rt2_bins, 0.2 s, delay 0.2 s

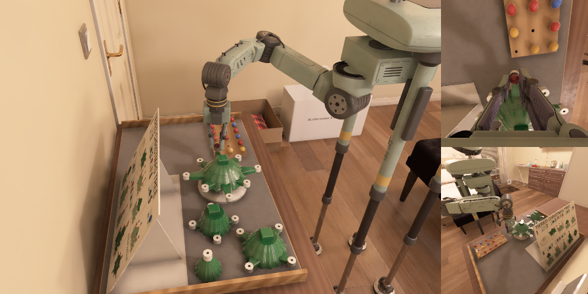R 660 -5 106, 0 0 -100, -99 14 0, 18. Base. Camera 798 901 756, -13 -80 -59, -99 16 0

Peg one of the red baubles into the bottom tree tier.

0 128 128 128 128 128 128 186 128 128 128
